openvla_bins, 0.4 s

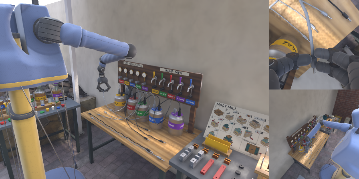R -332 19 1824, 1 86 51, -99 -7 13, 6, tips 0 -16 160, 15 9 161, -15 14 160. Base. Camera 845, 2 -95 -31

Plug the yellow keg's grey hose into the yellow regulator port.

171 67 124 126 210 152 0 128 129 127 128 126 127 128 126 127 128 128 128
